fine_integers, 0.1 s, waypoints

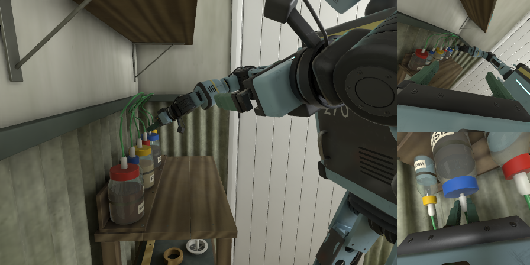R 611 -562 189, 76 -35 -56, 43 90 3, 15. L 409 145 398, 18 -98 -7, -88 -19 43, 110. Base. Camera 548 502 399, -15 -97 -21, -99 15 0
61089,-56220,18931,4944,21129,-2291,1479,40872,14526,39783,15464,-7901,9824,11000,0,0,0

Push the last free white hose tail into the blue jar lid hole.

61104,-56220,18344,4880,21297,-2283,23,40915,14461,39790,15467,-7901,9819,11000,6,-8,3
